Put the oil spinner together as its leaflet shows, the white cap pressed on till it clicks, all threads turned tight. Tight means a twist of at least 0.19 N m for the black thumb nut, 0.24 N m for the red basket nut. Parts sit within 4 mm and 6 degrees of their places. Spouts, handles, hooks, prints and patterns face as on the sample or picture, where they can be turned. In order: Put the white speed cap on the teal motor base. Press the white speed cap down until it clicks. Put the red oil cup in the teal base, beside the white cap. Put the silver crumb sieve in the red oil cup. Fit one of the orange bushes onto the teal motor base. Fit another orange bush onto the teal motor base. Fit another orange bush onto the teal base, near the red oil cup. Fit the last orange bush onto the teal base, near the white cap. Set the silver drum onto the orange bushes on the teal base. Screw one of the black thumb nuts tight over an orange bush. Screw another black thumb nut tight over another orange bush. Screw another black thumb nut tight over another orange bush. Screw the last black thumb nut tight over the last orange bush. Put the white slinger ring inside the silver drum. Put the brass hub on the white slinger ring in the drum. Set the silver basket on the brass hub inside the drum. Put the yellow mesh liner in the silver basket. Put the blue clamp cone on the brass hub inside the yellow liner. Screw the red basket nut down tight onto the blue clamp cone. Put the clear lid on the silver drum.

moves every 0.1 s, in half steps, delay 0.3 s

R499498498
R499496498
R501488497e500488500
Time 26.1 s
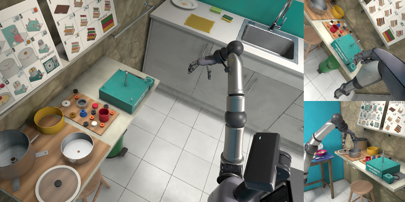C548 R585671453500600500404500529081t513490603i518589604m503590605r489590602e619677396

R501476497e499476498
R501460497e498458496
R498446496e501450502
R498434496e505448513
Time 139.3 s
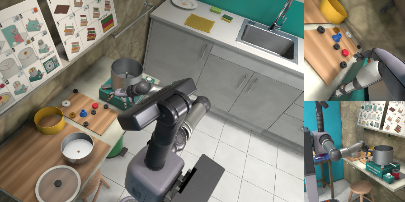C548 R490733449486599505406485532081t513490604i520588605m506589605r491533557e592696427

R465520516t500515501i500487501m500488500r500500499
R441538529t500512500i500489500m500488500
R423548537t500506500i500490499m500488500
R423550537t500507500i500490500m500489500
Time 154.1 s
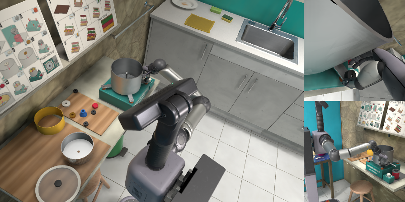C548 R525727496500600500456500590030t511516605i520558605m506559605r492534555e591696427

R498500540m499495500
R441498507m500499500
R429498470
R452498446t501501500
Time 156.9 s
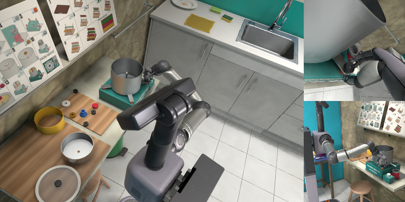C548 R531727496500600500456500590028t513520604i520562606m505560605r492534555e594702424

Ri501500500m500501500
Ri500501500
R499498499500498500500t500498500i500503500m500502500
R499498499499488504500
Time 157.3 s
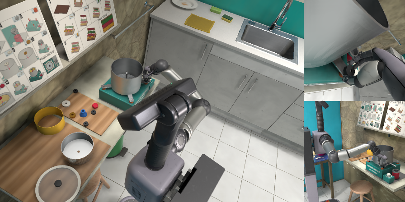C548 R529727496500600500456500590026t513520605i520558605m505558605r492534555e593699425

R500498500497476506500
R501498499496466507500
R501498499496460507500
R500498500495458509500
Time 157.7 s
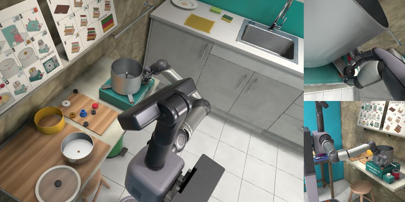C548 R528727496499600499453500588030t513518605i520560605m505560605r492534555e593699425

R500500500495456509500
R500500500493454507500
R500500500493454507500
R499500499492454506500
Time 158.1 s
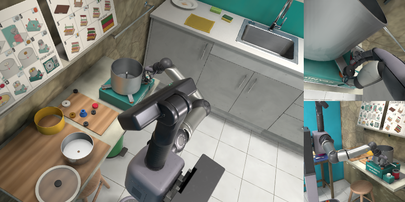C548 R529727496495600496436500577030t513518605i520561605m505560605r492534555e593700425

R497498500492456506500
R499500499492456506500
R500498500492456506500
R500498500492456506500
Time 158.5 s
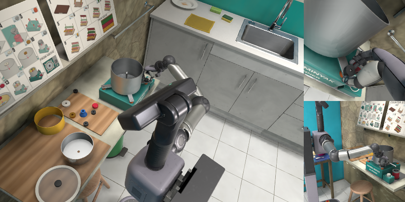C548 R529727496493599490419500558030t513518605i520561605m505560605r492534555e591697427

R499498501493460504500
R497498500494472503500
R499498499
hold
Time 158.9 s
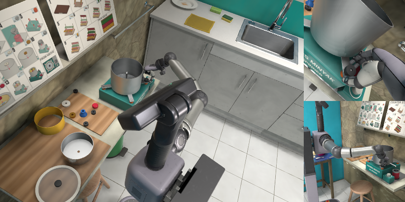C548 R529727496494598483407500537030t513518605i520561605m505560605r492534555e587691430

hold
hold
hold
Rt500506500i500495500m500495500
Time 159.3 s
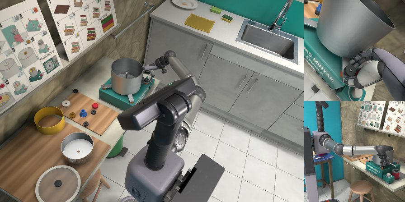C548 R529727496494598481404500528030t513518605i520561605m505560605r492534555e583686432

hold
Ri500495500m500495500
Rt500500499i500495500m500495500
Ri500495500m500499500
R499498499t500506499i499498500m500497499
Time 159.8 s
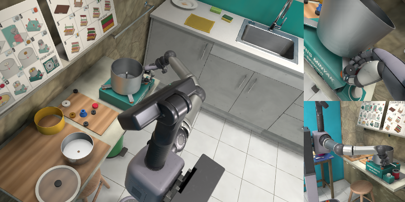C548 R529727496494598481404500528023t513521605i520557605m505556605r492534555e583686432

Rt502519495i499494497m500493496r500500499
Rt503529489i498489495m500488494r500500497
R500498497500510500500t503531487i498486494m500486493
R499496499500524500500i498486495
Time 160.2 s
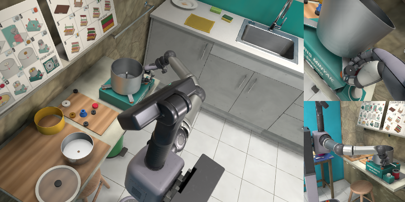C548 R529727496494598481404500528021t513521604i520554606m505555605r492534555e583686432

R499496499501540501500t503529488r500500498
R499496499501548501500r500500498
R500496497501552501500r500500498
R500496500500554500500
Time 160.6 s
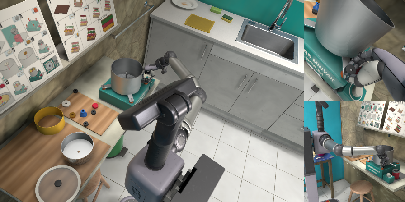C548 R529727496493598481406500534018t513524604i520554605m506555605r492534552e584687432

R500496500500546500500i497488496m498485494r500500498
hold
Rt507529487m498484493r500501498
hold
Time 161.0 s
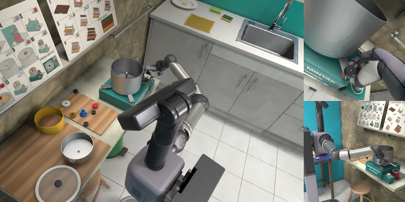C548 R529727496489598483417500556017t510524604i521553605m507555605r492534550e590695428

hold
hold
R500498500500516500500t508529488i498487495r500501499
R500498500500532500500
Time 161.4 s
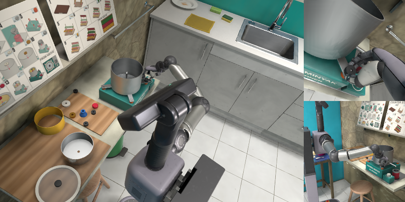C548 R529727496487598485425500566018t511524604i520553605m505555605r492535548e591698427

R500498500500544500500
R500498500500550500500
R500498500501552501500
R500498500500552500500
